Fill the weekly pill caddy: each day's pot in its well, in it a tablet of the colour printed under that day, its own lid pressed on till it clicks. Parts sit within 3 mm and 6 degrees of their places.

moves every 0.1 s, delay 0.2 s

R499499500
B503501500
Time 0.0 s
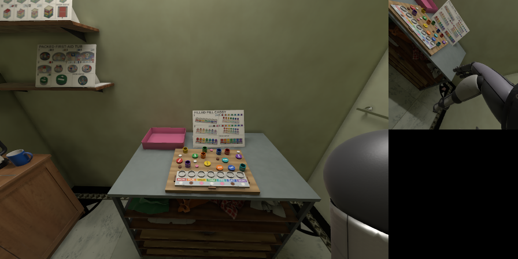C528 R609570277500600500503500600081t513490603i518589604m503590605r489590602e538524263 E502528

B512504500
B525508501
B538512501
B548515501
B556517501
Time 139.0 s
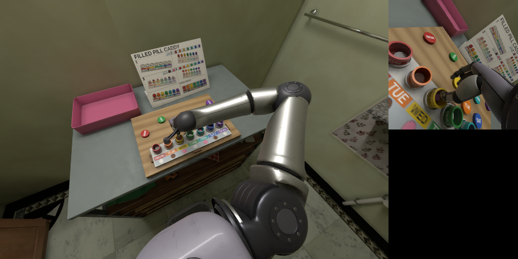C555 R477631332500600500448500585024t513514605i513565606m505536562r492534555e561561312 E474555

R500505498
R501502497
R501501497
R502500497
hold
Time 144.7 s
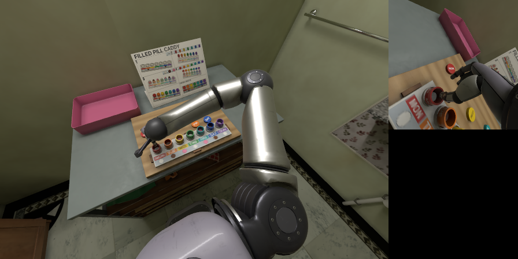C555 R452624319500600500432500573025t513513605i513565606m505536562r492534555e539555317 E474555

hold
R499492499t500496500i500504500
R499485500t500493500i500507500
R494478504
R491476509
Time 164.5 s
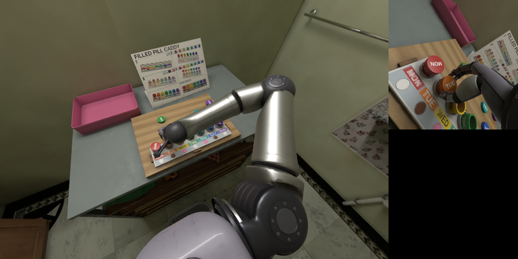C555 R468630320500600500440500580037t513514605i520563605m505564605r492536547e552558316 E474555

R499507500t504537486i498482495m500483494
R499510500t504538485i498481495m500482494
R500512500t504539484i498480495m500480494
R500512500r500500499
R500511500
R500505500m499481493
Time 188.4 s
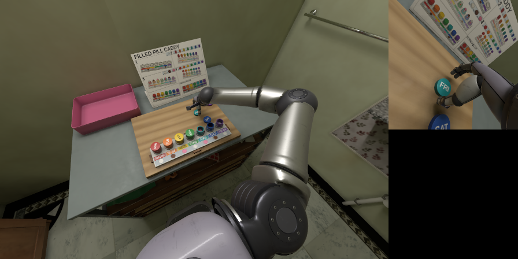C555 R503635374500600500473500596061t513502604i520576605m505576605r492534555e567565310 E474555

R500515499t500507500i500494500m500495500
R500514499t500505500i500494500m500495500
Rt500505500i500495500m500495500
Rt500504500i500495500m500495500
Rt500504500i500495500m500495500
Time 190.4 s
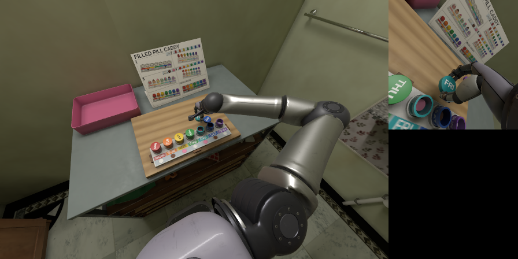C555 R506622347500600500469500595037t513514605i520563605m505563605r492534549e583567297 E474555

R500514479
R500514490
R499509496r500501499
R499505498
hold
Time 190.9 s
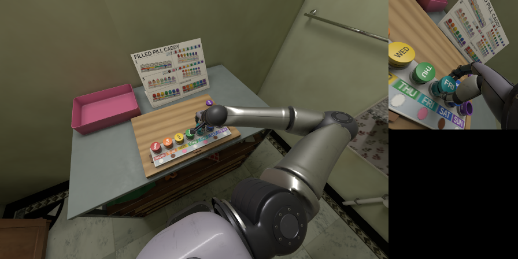C555 R506626338500600501467499595037t513514604i520563606m505563605r492535548e586570294 E474555

hold
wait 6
R499501501
R499504502
R499507501
R499508500
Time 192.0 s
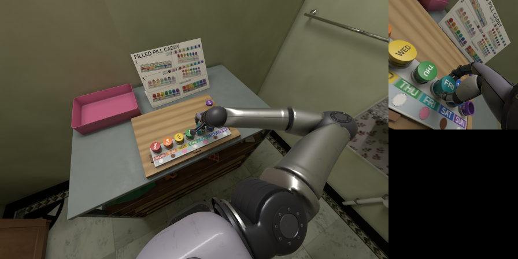C555 R506627338500600500467500594037t513514604i520563606m505563605r492536547e586570295 E474555

R499507500
R500506500
hold
hold
hold
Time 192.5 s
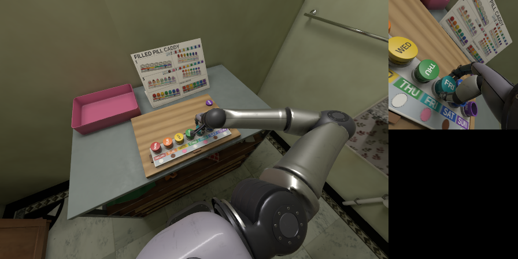C555 R506629339500600501467499594037t513514604i520563606m505563605r492536547e585570295 E474555

R499505500t501519496i499491498m500492498
R499508500t502531491i498484496m500486496r500500501
R499511500t503539485i498480494m500482494
R500513500t504539485
Rt505539485r500500499
R500511500m499482494
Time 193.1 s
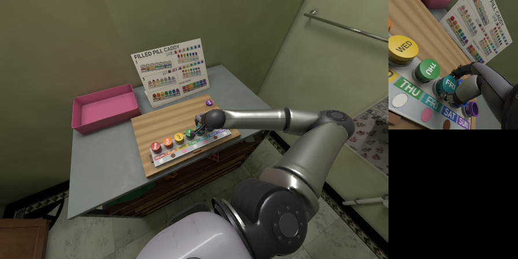C555 R506630339500600501467499594035t512515604i520562605m505562605r492536548e585570296 E474555

R499504500i498480495
R499499500
R499494500
R499492500
R499492500
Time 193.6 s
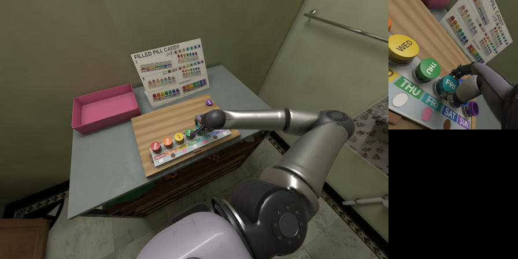C555 R506630338500600501467499595035t511515604i521562605m504562605r492536547e585570296 E474555

R499493500
hold
hold
Ri497479494m500481493
hold
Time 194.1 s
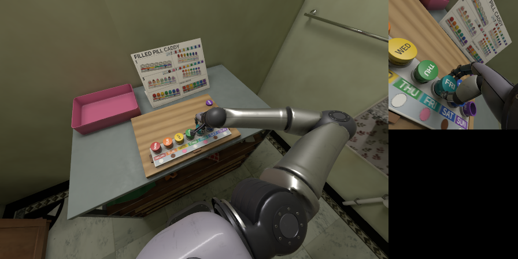C555 R506628338500600500467500595035t512515604i521562605m505562605r492536547e585570295 E474555

hold
R500502498
R500505498
R500507497
R500508498
hold
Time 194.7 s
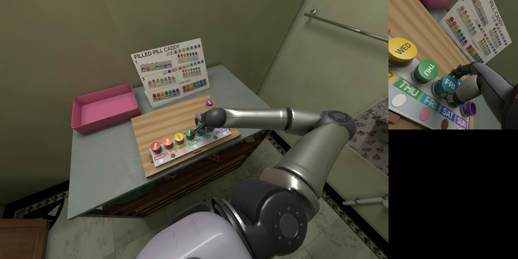C555 R506629338500600500467500595035t512515604i521562605m505562605r492536547e586570295 E474555

hold
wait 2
Rt503529491i497485496m500486495
Rt501509499i499496499m500496499
R499501500t500499500i500501500m500501500
Rt500498500i501502500m500502500
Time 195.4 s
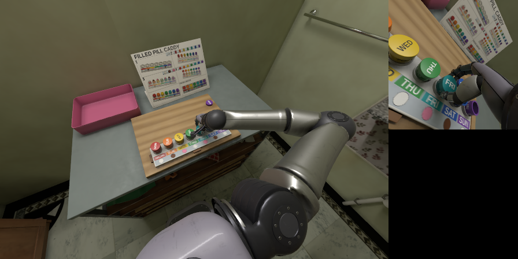C555 R506630338500600501467499594036t512514604i521563605m505562605r492536547e586570295 E474555

R499500500t500497500i501503500m500503500
R499498500499500500500t500496500i500504500m500504500
R500492500499501500500t501489500i499511500m500512500r500499504
R501486502500502500500i499510500m500510500r500498505
R503482506500507500500t501494500r500498506
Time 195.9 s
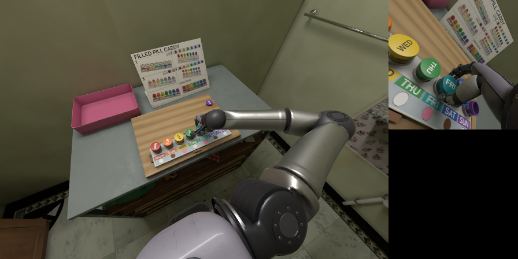C555 R506630338500600500467500595049t512508605i521569606m505569605r492536547e585570295 E474555

R505481512500512500500r500499505
R507482517500517500500
R508485521500520499500t500501500r500500502
R509488523500522499500
R510491525500523499500i499500500r500500501
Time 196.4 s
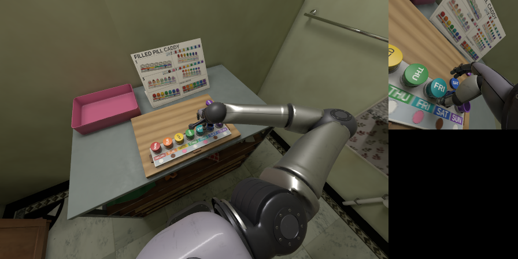C555 R509624343500600500483500598061t512502605i521576605m505576605r492534555e584568296 E474555

R510495525500524500500
R511499525500524500500
R511503524501524500500
R510507524501523500500
R510514523501522500500
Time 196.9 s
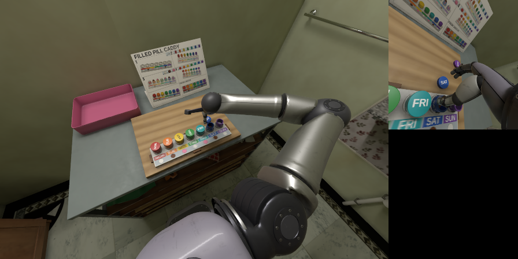C555 R514622353500600500518501598061t512502604i520576605m505576605r492534555e579564301 E474555

R509520521500521500500e483501514
R507527516500516499500e485506513
R505529511500511499500e487507511
R502526506500506500500
R501519502
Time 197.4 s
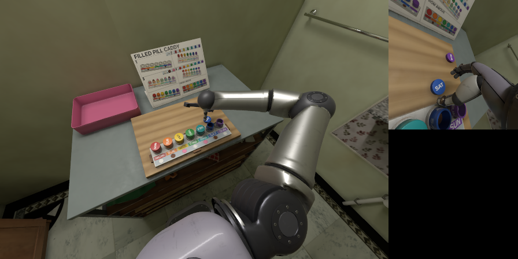C555 R517630360500600499539500592061t512502604i520576605m505576605r492534555e573564306 E474555

hold
hold
hold
R499500499
hold
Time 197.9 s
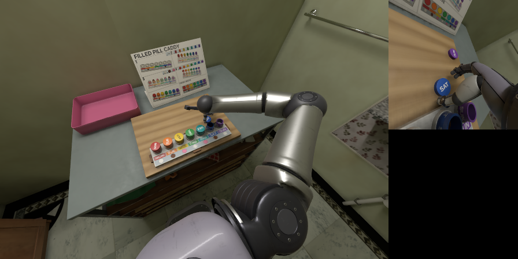C555 R517635361500600499541501591061t512502604i520576605m505576605r492534555e571565307 E474555

hold
R499506499t500505500i500495500m500495500
R499512499
R500515499t500505500i500495500m500495500
R500513499t500504500i500495500m500495500
R500508499t500504500i500495500m500495500
Rt500504500i500495500m500495500
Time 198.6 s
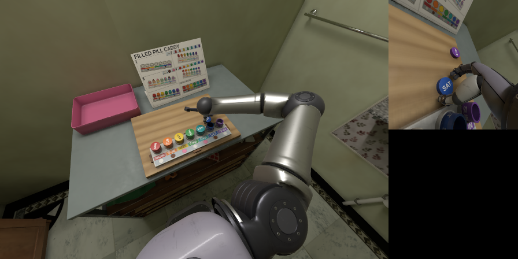C555 R517638361500600499541501591051t513507605i520571605m505571605r492534555e570566308 E474555

Rt500504500i500495500m500495500
Rt500504500i500495500m500495500
Rt500504500i500495500m500495500
Rt500502500i500499500m500499500
R499496499t501508499i500498499m500497499r500500499
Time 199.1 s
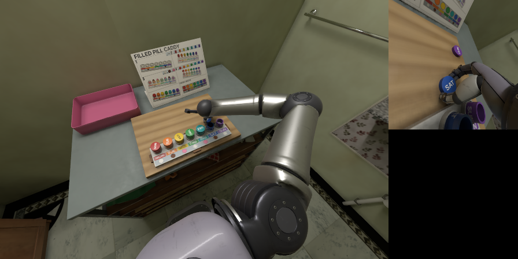C555 R517640361500600500541501591040t513511605i520564605m505564605r492534555e570566308 E474555

R499491499t501514498i500495499m500495498r500500497
R499480499t501515498i500494499m500494498
R500471498501498499500t501515498i499492499m500492498
R500466492501492499500t500513498i499493499m500493498r500500498
R501467486500486499500t500510499i499494500m500494499r500500498
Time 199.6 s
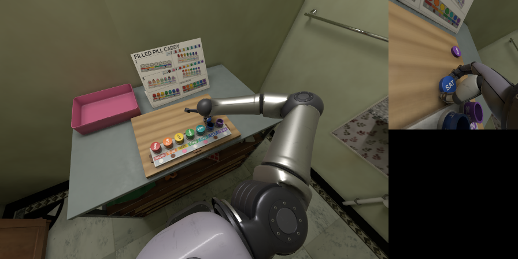C555 R517636361500600499541501591037t513513604i520563605m505563605r492534553e571565307 E474555

R501473482500481500500r500500498
R502479480500479500500i499495499r500500498
R501485479500478500500r500500498
R501488479500477500500
R501491479500477500500r500501498
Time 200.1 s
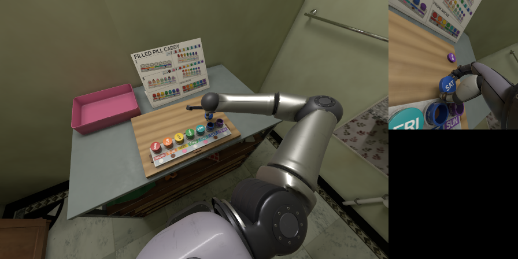C555 R518626356500600500522500598038t513512605i520562606m505563605r492534550e580565300 E474555

R501493479500478500500
R502496480500479500500
R501499481500480500500
R501503484500483500500r500501499
R500507487500486500500
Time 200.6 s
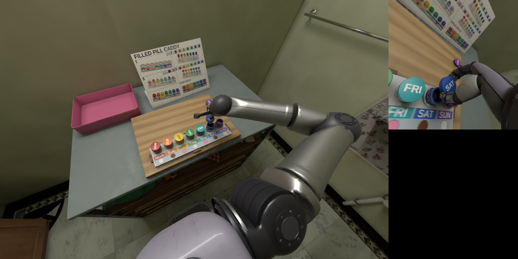C555 R518623348500600500492500600038t513512605i519562605m505563605r492535548e589572291 E474555

R500509492
R500510496
R499507498
hold
hold
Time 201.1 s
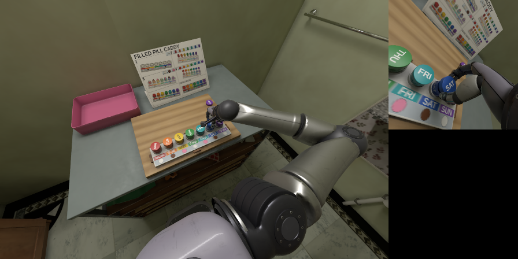C555 R519626344500600500477500597038t513512605i519562605m505563605r492536547e591575287 E474555

hold
hold
R500502500
R500504501
R500507501
R500509501
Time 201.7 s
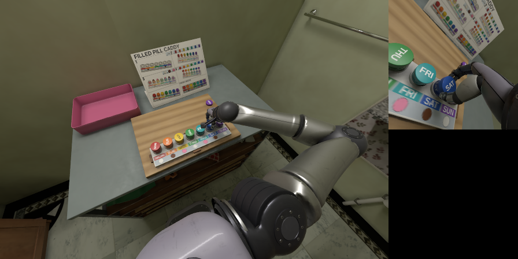C555 R519627344500600500477500597038t513512605i519562605m505563605r492536547e591575287 E474555

R499508500
R499506500
hold
hold
Rt501513498i500495499
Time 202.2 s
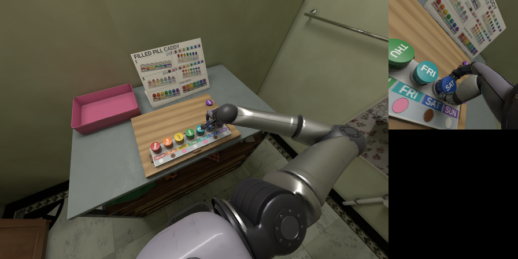C555 R519630344500600500477500597037t513512605i519562605m505563605r492536547e591575287 E474555

Rt501514497i500494499m500493498
Rt501516497i500493499
hold
R500501499t501519496i499491498m500491497
R500504499t502531491i498485496m499485495r500500501
R499507499t504538486i498481495m499481493
R499510499t504538486
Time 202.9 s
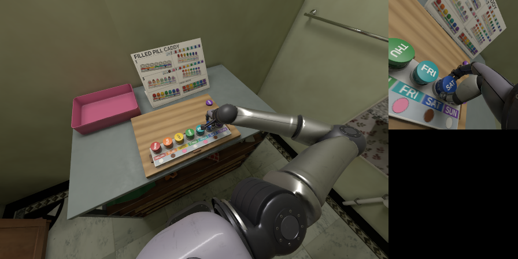C555 R519630344500600500477500597036t513514604i520562605m505563605r492536547e591575287 E474555

R500512500t504539485i498481495m500480493r500500499
R500512500
R500511500
R500505500
R500499500
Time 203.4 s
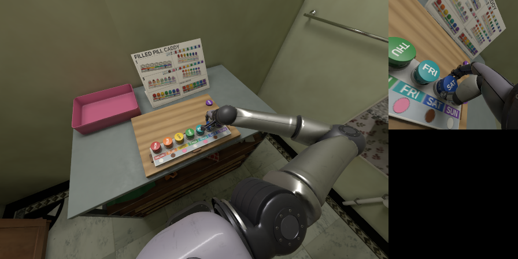C555 R519631345500600501477499597034t513515604i521561605m505562605r492536547e591575289 E474555

R500494500
R500492500
R500492500
R499493500t503532490i497484496m499483495r499501500
Rt502528492i497486497m500485495
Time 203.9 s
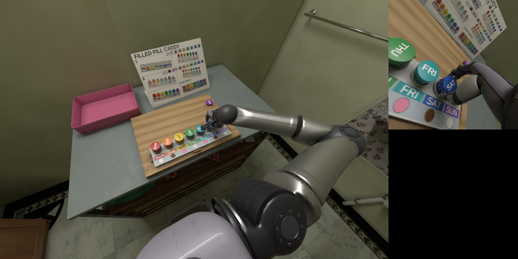C555 R519629344500600500478500597034t513515604i521561605m505563605r492536547e591575287 E474555

Rm500485495
hold
hold
R499502499
R498504499
R498507499
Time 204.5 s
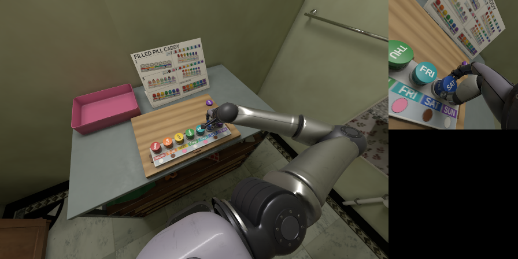C555 R519628344500600500477500597035t513514604i520561606m505563605r491537547e591575287 E474555

R498507499
R499505499
hold
Rt503530491i498485496m499484495
Rt503534489i498483495m499483494
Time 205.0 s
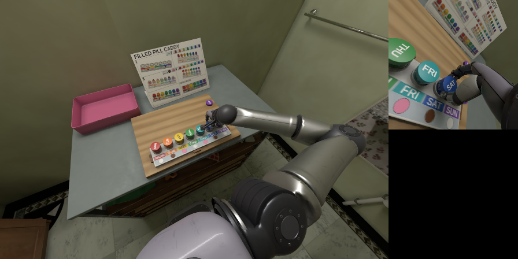C555 R518630344500600500477500597035t513514604i520561606m505562605r491537547e591575288 E474555

Rt504537486i498482494m500481492
Rt504539485i498481494m500480492
hold
Rt503536487i498483495m500482494
Rt501517497i499492499m500492498
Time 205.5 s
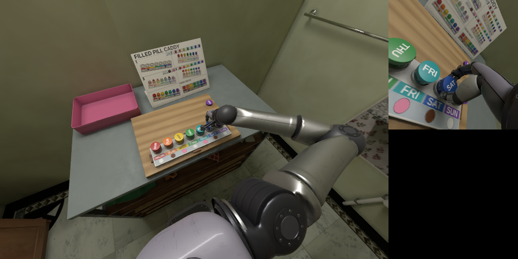C555 R518630344500600501477500597034t513514604i520560605m504562605r491537547e591575288 E474555

Rt500499500i500501500m501500500
R500500499t500498500i500502500m500502500
Rt500498500i500503500m500503500
R500499499t500497500i500503500m500503500
R499498500t500492500i499509500m500509500r500499503
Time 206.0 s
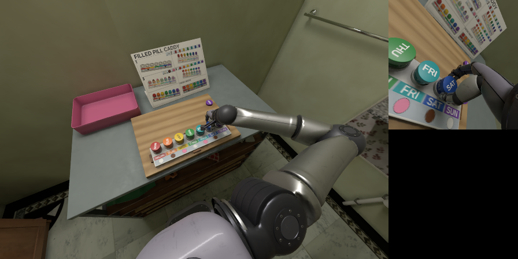C555 R519630344500600500477500597041t513511604i521564605m505565605r491537547e591575287 E474555

R499493500t500490500i499512500m500511500r501498505
R499487500t500493500m500508500r501498505
R499479507t500497500m500504500r500498505
R500473517r500499504
R501474535500501500500
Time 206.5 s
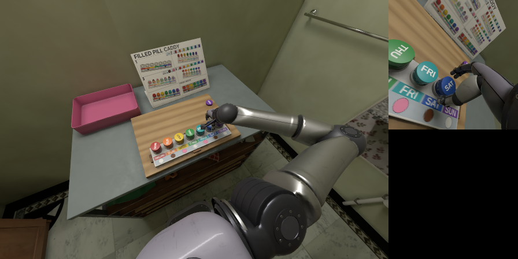C555 R519627344500600500477500597061t512502605i520575605m505575605r492534552e591575287 E474555

R502479551
R503488563500502500500t500501500r500500501
R503496570
R504504571e468483533
R504510571501502500500
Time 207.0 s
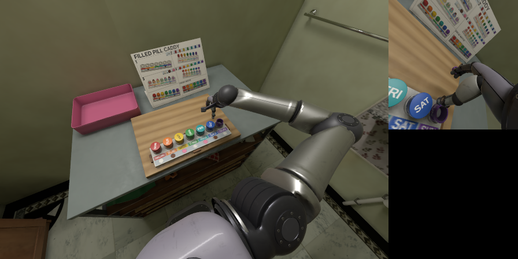C555 R520621366500600499479501598061t512503605i520576605m505576605r492534555e585567295 E474555

R503516567
R503522562501502500500
R502526550
R502529536
R501526521
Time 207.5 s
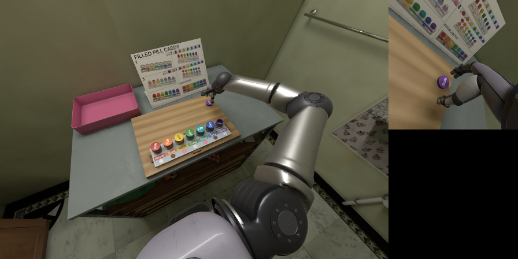C555 R522628390500600499481501598061t512503605i520576605m505576605r492534555e570564308 E474555

R501520510
R500512503
hold
hold
hold
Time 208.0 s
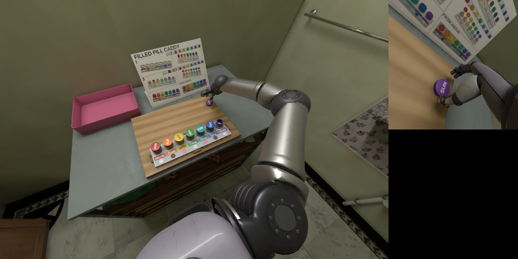C555 R522635394500600500481500598061t512503605i520576605m505576605r492534555e565567311 E474555

R500500499
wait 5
R500498498
hold
hold
hold
hold
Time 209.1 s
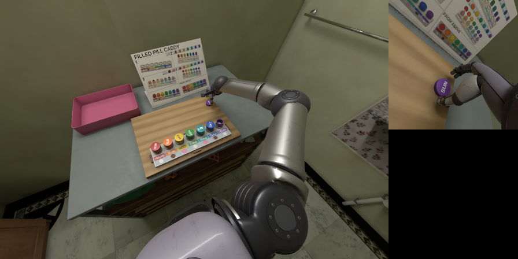C555 R522635394500600500481500598061t512503605i520576605m505576605r492534555e565567311 E474555

R499506499t500505500i500496500m500495500
R499512498
R500515498t500505500i500496500m500495500
R500514499t500504500i500495500m500495500
R500509499t500504500m500495500
Rt500504500i500495500m500495500
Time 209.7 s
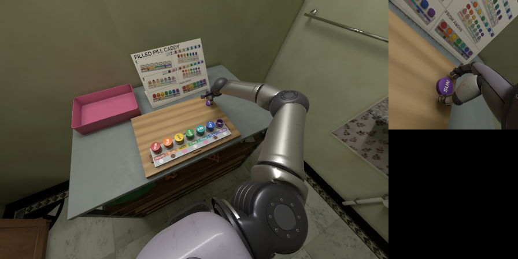C555 R522638394500600500481500598051t513508605i520572605m505571605r492534555e565568312 E474555

Rt500504500i500495500m500495500
Rt500504500i500495500m500495500
Rt500504500i500495500m500495500
Rt500499500i500495500m501500500
R500496498t500503500i500499500m500499500
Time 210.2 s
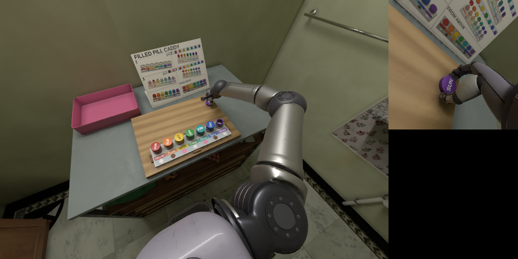C555 R522640394500600500481500598039t513512605i520564606m505564605r492534555e564569312 E474555

R500492497t501510499i500497499m500496499r500500498
R501484490500501500500t501516498i499495499m500493498
R503477481i499494499m500493498r500500497
R506472467t501515497i499492499m500492498
R509470455500501500500r500500498
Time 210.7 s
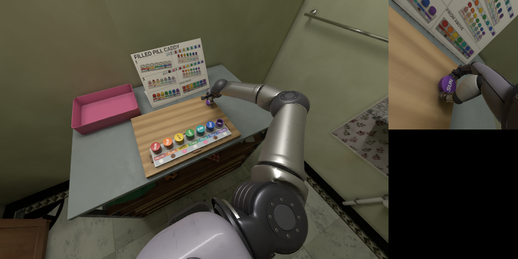C555 R523637392500600500482500598037t513514605i520563605m505563605r492534553e567567310 E474555

R511471446500502500500r500500498
R511473441r500500498
R512477439500502500500
R512481438r500500498
R511486440500502500500
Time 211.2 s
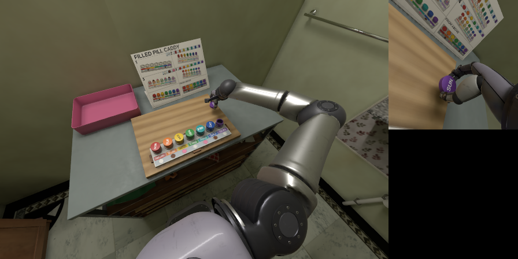C555 R527625370500600501484499599037t513514604i520563605m505563605r492534550e583568297 E474555

R510491443
R508500453499502500500r500501498
R507507464
R504512478
R502512489
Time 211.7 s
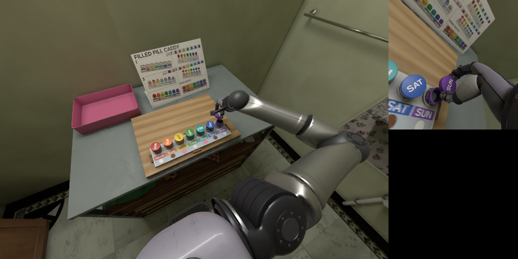C555 R531624353500600501486499599037t513514604i520563605m505563605r492535548e594578282 E474555

Rt500515497r500501499
hold
R499501499
hold
hold
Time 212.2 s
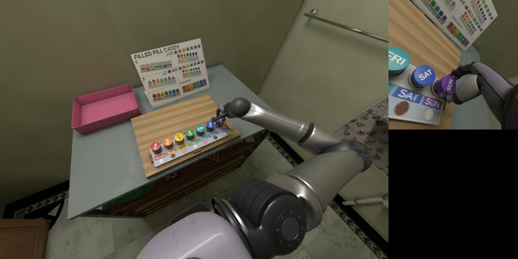C555 R531627350500600500487500599037t512514604i520563605m505563605r492536547e595580280 E474555

hold
hold
R499499501
R498500501
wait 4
R500501500
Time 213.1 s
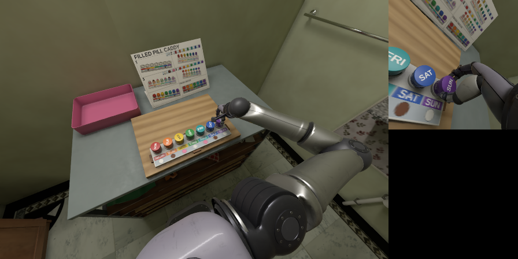C555 R531627350500600500487500599037t512514604i520563605m505563605r492536547e595580281 E474555

R500503500
R500506500
R500508500
R499507500
R499506500
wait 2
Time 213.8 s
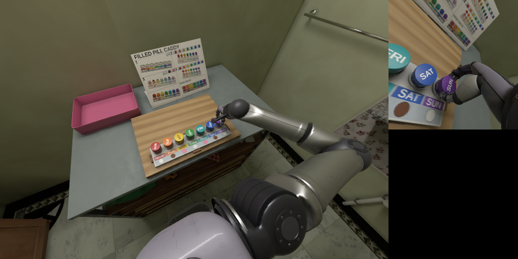C555 R531630350500600500487500599037t512514604i520563605m505563605r492536547e594580281 E474555

hold
R499504499t502519496i499490498m500490497r500500501
R499506499t503531491i498484496m499484495
R499509499t504538486i498480494m499481493
R500512499
